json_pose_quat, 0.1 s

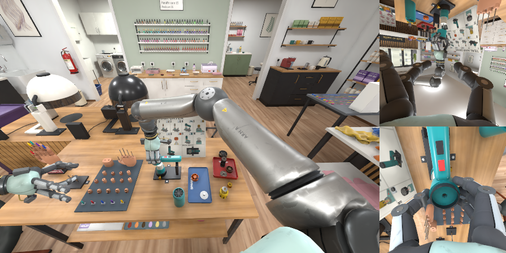R 634 -50 179, -1 0 -100, -93 37 1, 50, tips 0 -32 144, 23 27 146, 0 36 147, -23 29 146. L 584 266 294, 17 -93 -34, 98 17 0, 44, tips 0 31 145, 23 -101 131, 0 -30 147, -23 -101 131. Base. Head -24 36. Camera 136 -33 729, 74 -32 -59, -40 -92 0
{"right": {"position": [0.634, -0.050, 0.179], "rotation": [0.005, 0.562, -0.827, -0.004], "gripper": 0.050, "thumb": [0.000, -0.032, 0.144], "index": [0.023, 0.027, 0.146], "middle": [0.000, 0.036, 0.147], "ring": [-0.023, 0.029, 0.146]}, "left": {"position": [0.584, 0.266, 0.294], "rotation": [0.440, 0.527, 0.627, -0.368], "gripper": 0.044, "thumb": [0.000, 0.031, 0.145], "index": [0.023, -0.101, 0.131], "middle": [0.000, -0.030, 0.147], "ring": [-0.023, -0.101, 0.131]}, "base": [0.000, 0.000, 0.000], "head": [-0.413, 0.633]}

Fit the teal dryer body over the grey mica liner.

{"right": {"position": [0.643, -0.059, 0.171], "rotation": [0.007, 0.552, -0.834, 0.004], "gripper": 0.035, "thumb": [0.000, 0.014, 0.120], "index": [0.023, 0.003, 0.138], "middle": [0.000, 0.000, 0.135], "ring": [-0.023, 0.001, 0.137]}, "left": {"index": [0.023, -0.103, 0.128], "ring": [-0.023, -0.103, 0.129]}, "head": [-0.410, 0.633]}
